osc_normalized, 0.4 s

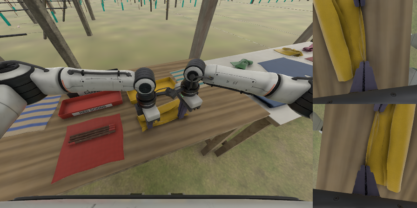R 460 -126 24, 0 0 -100, 92 40 0, 2. L 402 33 24, 0 -1 -100, -91 -40 0, 2. Base. Head 0 49. Camera 148 0 469, 66 0 -75, 0 -100 0

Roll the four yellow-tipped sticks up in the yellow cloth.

[-0.235, -0.062, -0.005, 0.000, 0.000, 0.000, 1.00, -0.231, -0.059, -0.002, 0.000, 0.000, 0.000, 1.00, 0.000, 0.000, 0.000, 0.000, 0.000]
